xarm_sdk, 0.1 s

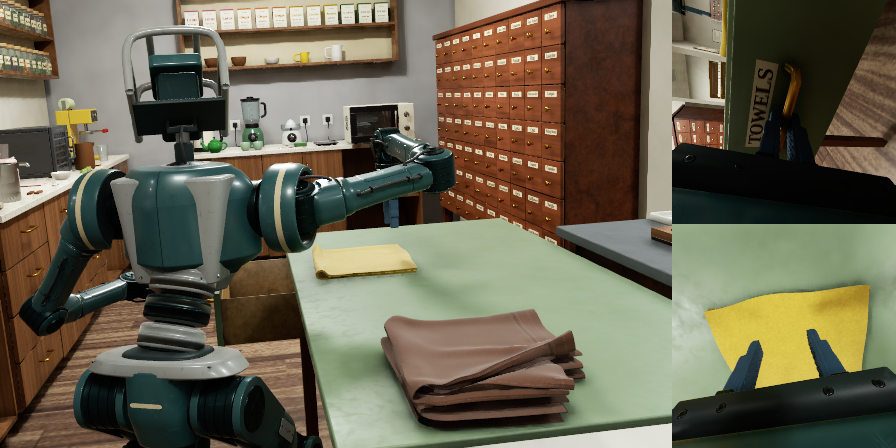R 482 -336 903, 0 0 -100, -92 -40 0, 55. L 441 181 705, 35 -91 -23, -9 21 -97, 10. Base. Camera -1273 -661 1238, 95 26 -18, 25 -97 -6
right.set_servo_cartesian([482.4, -335.8, 903.5, -179.7, -0.1, -66.4])
right.set_gripper_position(426)
left.set_servo_cartesian([441.2, 181.3, 705.4, -103.4, -0.1, -158.6])
left.set_gripper_position(75)
base.move(0.0, 0.0, 0.0)

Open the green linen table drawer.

right.set_servo_cartesian([482.5, -335.9, 903.8, -179.7, -0.1, -66.4])
left.set_servo_cartesian([438.6, 187.1, 704.4, -103.3, 0.0, -158.4])
left.set_gripper_position(0)
